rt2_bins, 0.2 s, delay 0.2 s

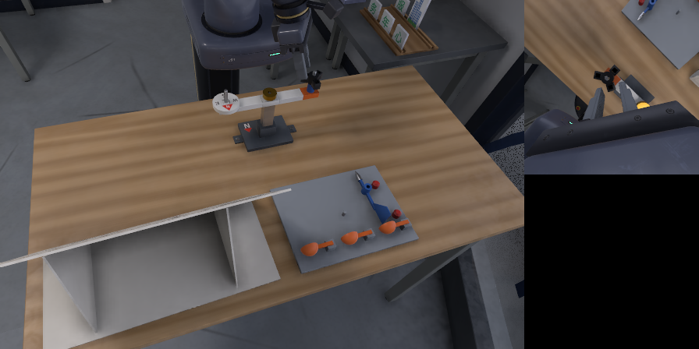R 356 81 184, 16 28 -95, 86 -51 0, 29. Base. Camera 909 -227 665, -53 23 -82, 31 95 7

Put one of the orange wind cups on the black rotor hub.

0 143 125 126 129 137 100 187 128 128 128
